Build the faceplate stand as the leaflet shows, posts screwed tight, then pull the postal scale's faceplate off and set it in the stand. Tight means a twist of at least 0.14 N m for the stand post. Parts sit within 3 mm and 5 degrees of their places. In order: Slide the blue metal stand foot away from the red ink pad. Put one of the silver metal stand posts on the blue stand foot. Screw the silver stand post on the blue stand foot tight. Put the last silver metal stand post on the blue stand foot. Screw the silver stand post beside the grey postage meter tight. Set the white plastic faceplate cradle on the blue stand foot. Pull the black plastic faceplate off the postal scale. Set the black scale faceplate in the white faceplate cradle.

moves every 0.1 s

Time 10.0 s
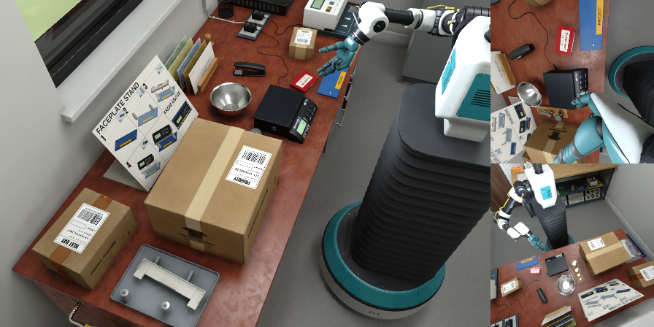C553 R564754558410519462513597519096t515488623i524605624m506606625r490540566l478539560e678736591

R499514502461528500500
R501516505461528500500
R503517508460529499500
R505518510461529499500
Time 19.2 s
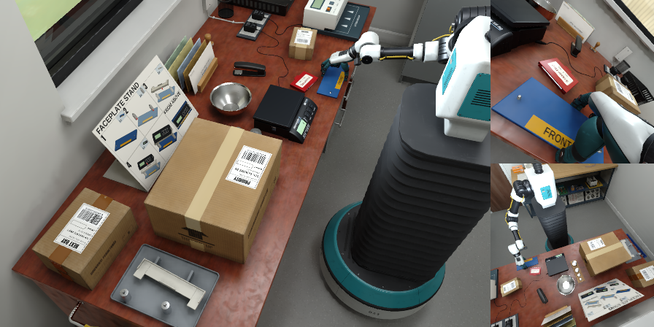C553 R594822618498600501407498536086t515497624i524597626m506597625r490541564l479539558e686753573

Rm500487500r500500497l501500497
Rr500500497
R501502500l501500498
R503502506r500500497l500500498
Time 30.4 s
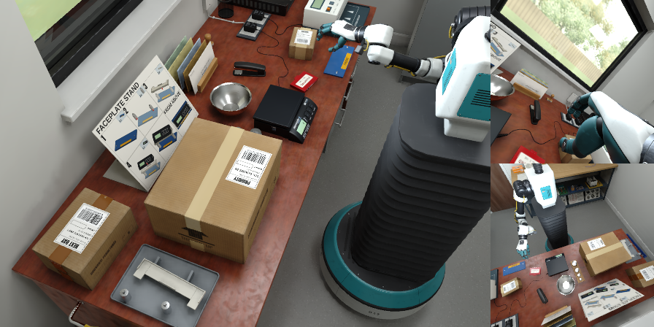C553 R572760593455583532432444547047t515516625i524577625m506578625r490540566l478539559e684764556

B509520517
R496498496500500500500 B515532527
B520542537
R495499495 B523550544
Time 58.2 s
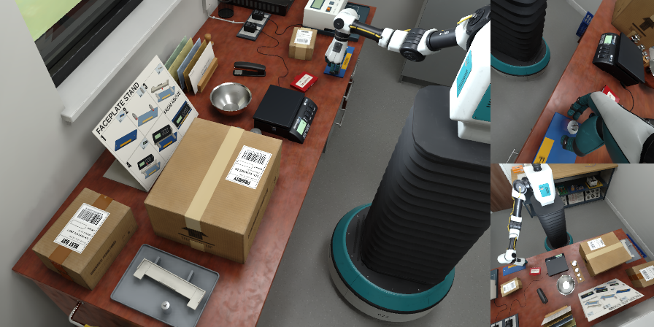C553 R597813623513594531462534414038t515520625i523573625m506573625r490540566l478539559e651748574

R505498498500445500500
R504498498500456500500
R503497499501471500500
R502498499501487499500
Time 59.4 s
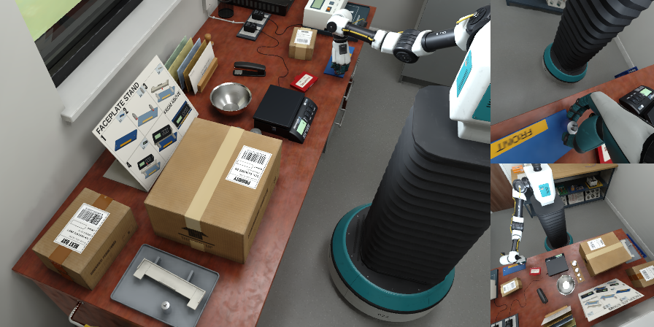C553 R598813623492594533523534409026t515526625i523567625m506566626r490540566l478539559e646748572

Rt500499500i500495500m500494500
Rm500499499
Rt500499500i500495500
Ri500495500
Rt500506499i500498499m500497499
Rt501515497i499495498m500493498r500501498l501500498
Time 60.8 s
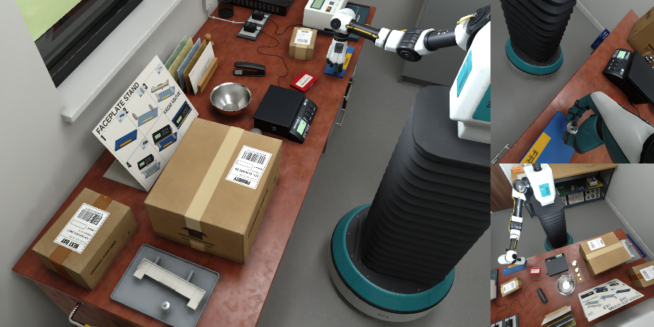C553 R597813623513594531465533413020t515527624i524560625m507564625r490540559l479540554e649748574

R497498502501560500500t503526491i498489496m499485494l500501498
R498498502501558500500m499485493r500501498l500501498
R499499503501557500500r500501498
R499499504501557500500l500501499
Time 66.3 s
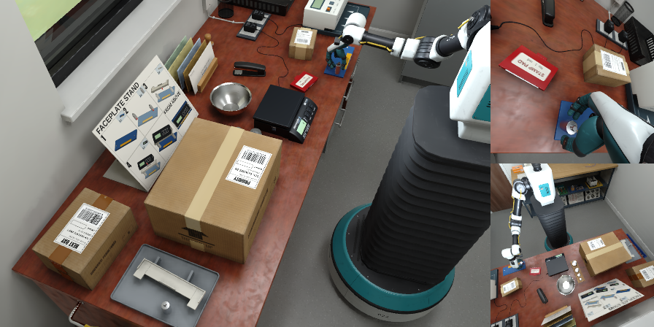C553 R597813624527594479426535558038t515520624i523573625m506573625r491540566l479539560e666754572

R499498495500444500500
R499498495500443501500
R500498495500444501500
R501498495500444501500
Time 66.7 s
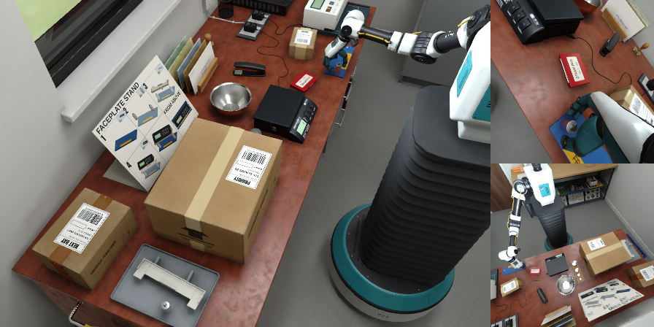C553 R597813623534594503407534490038t515520624i523573625m506573625r491540566l479539560e662751575

R502498495500443500500
R503498495500442500500
R504498496500442500500
R504498496500442500500
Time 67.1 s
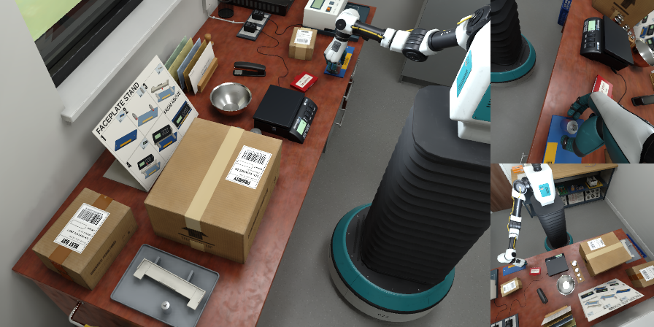C553 R597813623521594527442534426038t515520624i523573625m506573625r491540566l479539560e654749575

R504498497500439500500
R505498498501443500500
R505498499500454500500
R504498499500468500500
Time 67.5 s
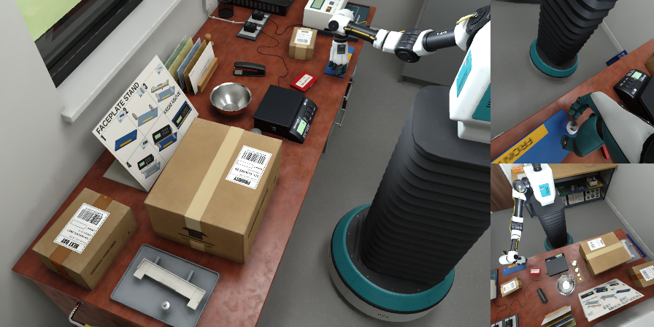C553 R597813623496594534509534406038t515520624i523573625m506573625r491540566l479539560e647748573

R502498499500484500500
hold
hold
hold
Rt500505500i500496500m500495500
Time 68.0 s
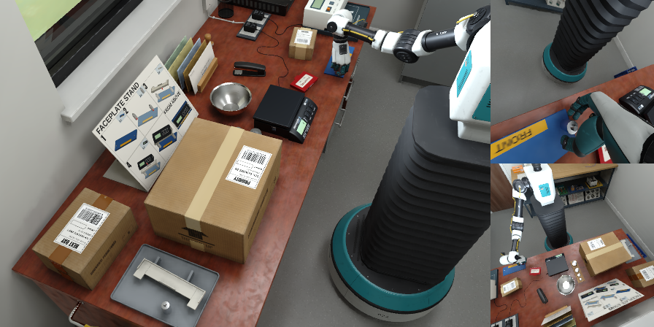C553 R598813623491594533522534409038t515520624i523573625m506573625r491540566l479539560e646748572

hold
Ri500496500m500495500
Rt500504500i500496500m500495500
Rt500504500i500496500m500495500
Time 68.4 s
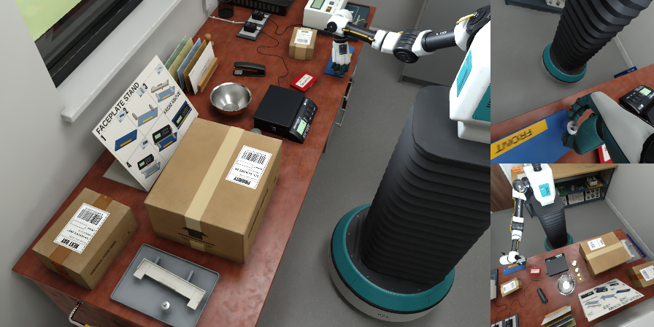C553 R598813623491594533522534409028t515525624i523569625m506567625r491540566l479539560e646748572

Rt500504500i500496500m500495500
Rt500499500i500496500m500495500
Ri500496500m500500499
Ri500496500m500500499
Ri500495500
Rt500510498i500497499m500495499l500500499
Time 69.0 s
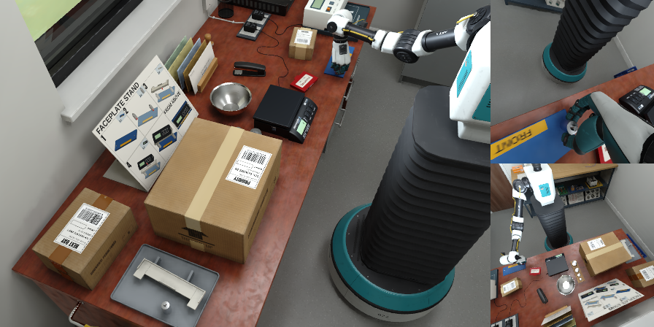C553 R598813623492594533522534409024t515525624i524563626m506564625r491540566l479539560e646748572

Rt501519495i499493497m499490497r500500497l500500497
Rt502526492i498489496m499487496
Rt502519494i498492497m499490496l501500497
R500498499501504500500t502518495r500500497l501501497
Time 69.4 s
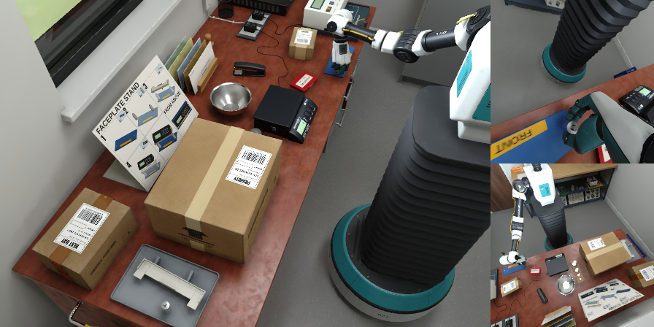C553 R598813623492594533522534408020t515527624i523562625m506563625r491540563l479539557e646748572

R500498499501515500500
R499498499501530500500t502521493i499491497m500488495r499500497l500500498
R497498499501546500500t502524492i499490497m500487495r499500497l500500498
R497498500501556500500t503526491i499489496m500486494l500500498
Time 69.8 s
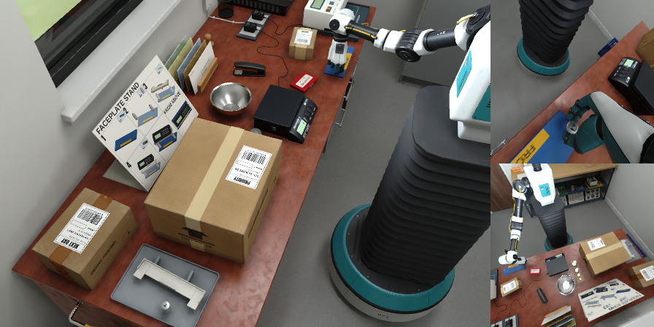C553 R597813623508594533478534409020t515527624i524562625m506563625r490540559l479540554e648748573

R497498501501559501500r500501497l500501498
R497498502501559501500l500501498
R498498502501558500500
R499498503500558500500
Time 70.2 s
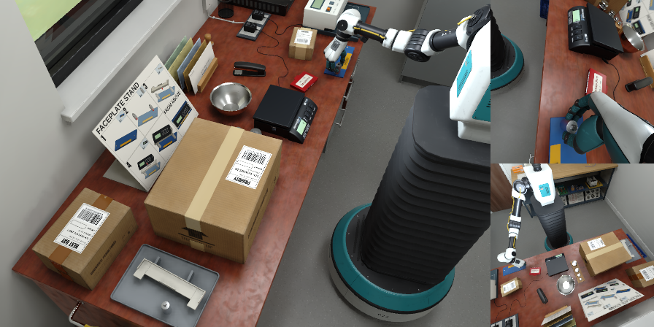C553 R597813623529594516418534453020t515527624i524561625m506563625r490541557l479541552e657750575

R500498503500556500500t502523492i498491497r500501499l500501499
R500498503501556499500t502524492
R501498503501556499500t502521493i498492497m499487494
R502498503500557499500t501519494m499488495r500502499
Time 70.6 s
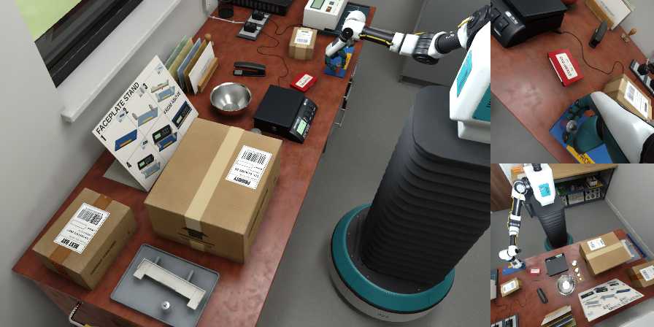C553 R597813624533594494407534516020t515527624i524562625m506563625r490541556l478542551e665752574

R503498503500557499500t501518495i499493498
R503498503500556499500t501519494i499492498
R504498502500557499500t501518495i499493498m500489495
R504498501500558499500r499500500
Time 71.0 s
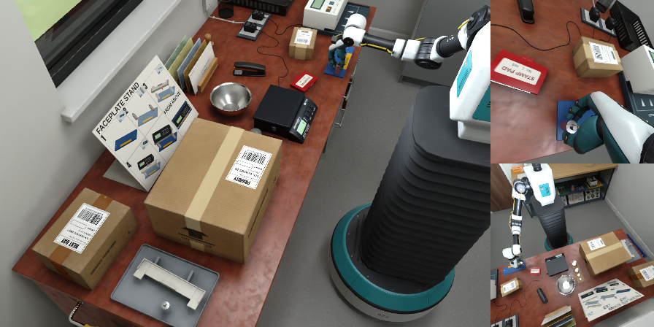C553 R597813624516594470454534582020t516527624i524562625m506563625r490543556l478542551e667755571

R505498501499559499500t501519494m500489495
R505498500499560500500t501518495
R505498499499562500500
R505498498499562499500t501521493i498492497m499488495
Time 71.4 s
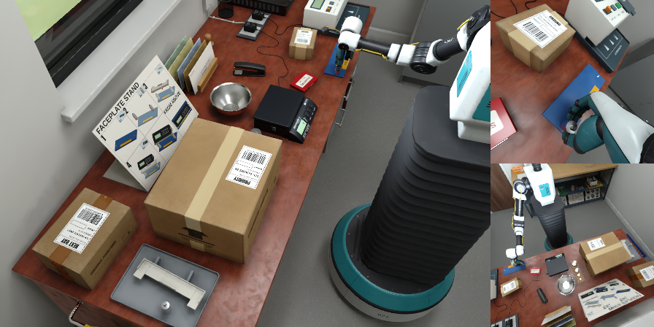C553 R598814624492594467520534592021t515527624i524562625m506563625r490543556l478542551e662757567

R504498497499563499500
R504498496499562500500
R504498495500561500500t501519495i499494499m500490496
R503498495499562500500t502521493i499493498m500488495
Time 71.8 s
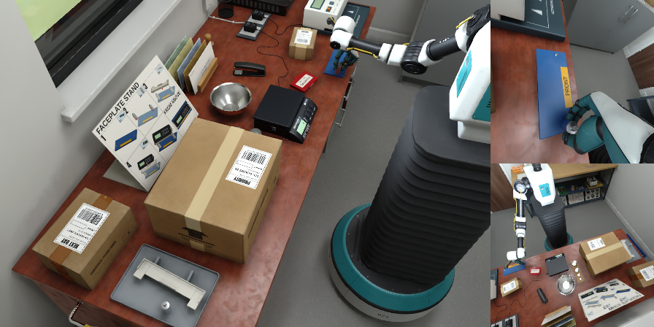C553 R598814624468594488587534535021t515527624i523562625m506563625r490543556l478542551e653756566

R502498495499558500500t502524492i499492497m500487494
R501498496499546501500t502522493i499493497m500488495
R501498497500532501500t502524492i499492497m500487494
R501498498500516501500t502527491i498491497m499486494
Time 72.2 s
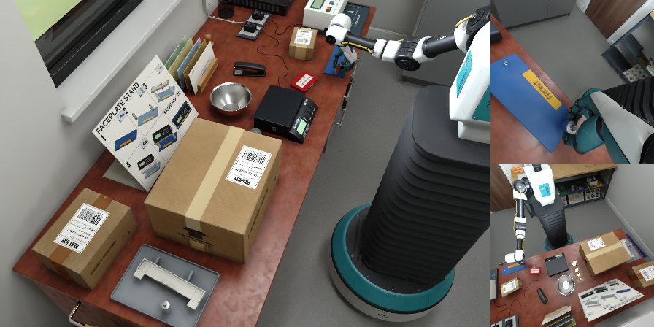C553 R598814623466594506593534484020t514527624i524561624m506563625r490543556l478542551e647753567

hold
Rt503527491
hold
Rt502523493i499492498m500488495
Rt501510498i500497499m500495498
Rt500499500i500501500m500501500
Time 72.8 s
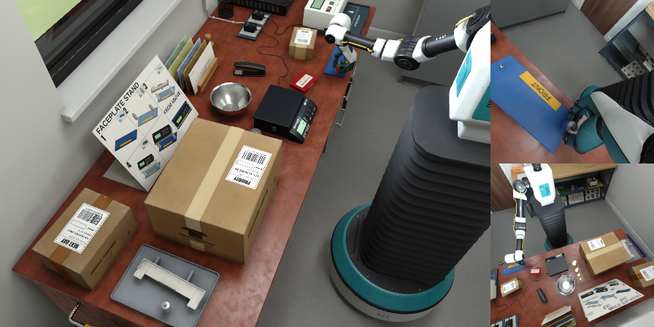C553 R598814623467594507592534479020t514527624i523562625m505562625r490543556l478542551e646752567

Rt500497500i500503500m500503500
Rt500496500i500505500m500505500
Rt500494499i500509500m500510500r500499504l500499503
Rt501494499m501508500
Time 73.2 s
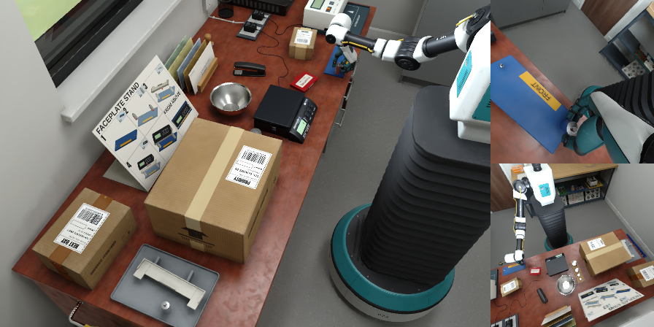C553 R599814623466594507592534479030t514522624i523567625m505567625r490543556l478541551e647753567

Rt501497500r500498507l501498506
R500498499500499500500t501500500i500503500l500499504
R501498500500490500500r500500504l500500503
R501498500500478500500t500502500r500500502l500500502
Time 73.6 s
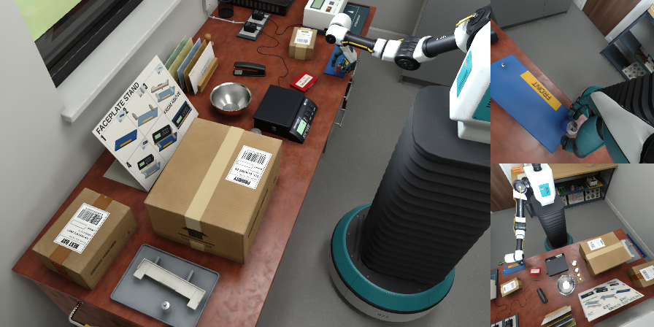C553 R598814623466594507592534481039t515519624i523572625m506573625r490541563l478540557e647753567

R501498502500462500500r500500502
R500498503500448500500
R499498503501441501500r500500502l501500501
R498498502501438501500l501500501
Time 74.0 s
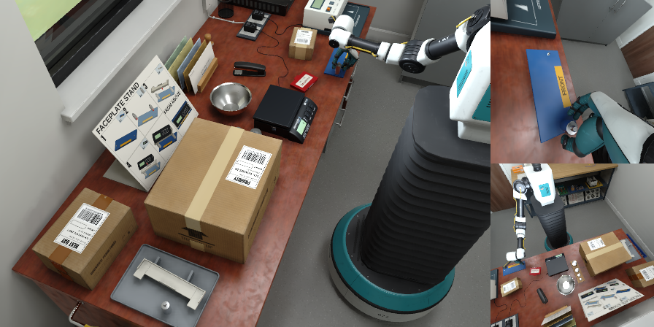C553 R598814624469594484584535542037t515521624i523573625m506573625r490541565l478540558e653756566

R497498502501438500500
R497498502501438500500
R497498501500438500500
R496498499500438500500r500499500
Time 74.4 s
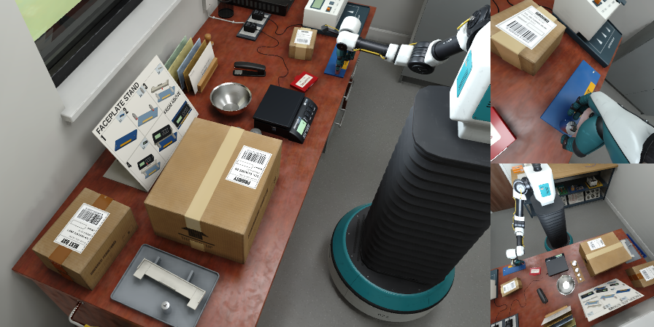C553 R598814625492594466522535591037t515521624i523573625m506573625r490541566l479540559e661757567

R495498498500439500500
R496498497501441501500
R497498497501442501500
R498499496500442500500
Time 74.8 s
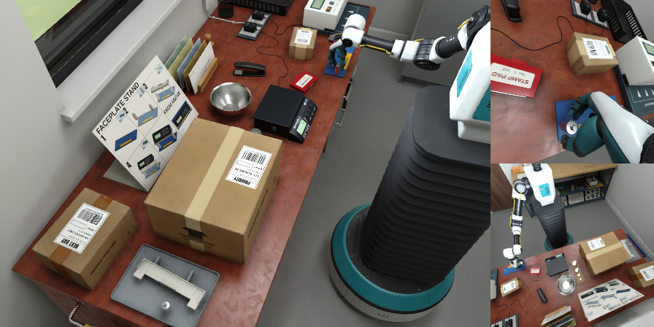C553 R597813624519594472447534577037t515521624i523573625m506573625r490540566l479540559e666756571

R498498496500444500500
R498497496500444501500
R499498495500443501500
R500498495500443500500
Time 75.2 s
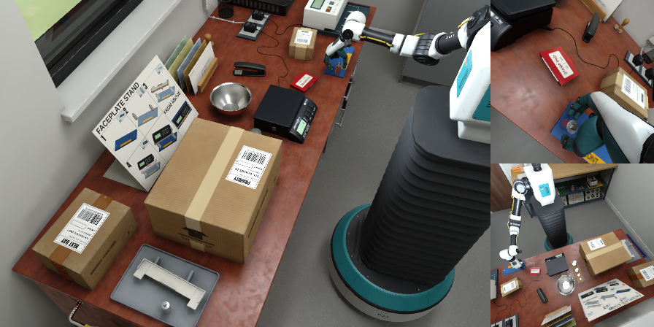C553 R597813624534594493408534517037t515521624i523573625m506573625r490540566l479540559e665753574

R501498495500443500500
R501498495500444500500
R502498495500444501500
R503498495500442500500
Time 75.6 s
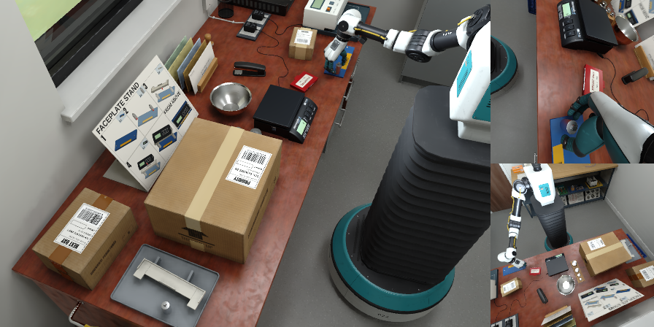C553 R597814623528594519422534447037t515521624i523573625m506573625r490540566l479540559e657750575

R504498496500441500500
R504498497500440500500
R505498498500440500500
R505498498500448500500
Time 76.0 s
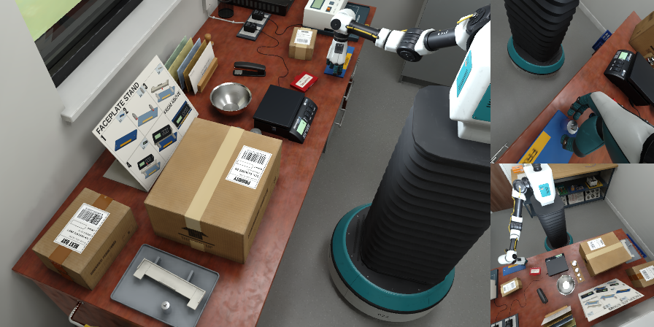C553 R597814623505594534486534407037t515521624i523573625m506573625r490540566l479540559e648748573

R504498498500460500500
R503498499501477500500
R502498499501490500500
hold
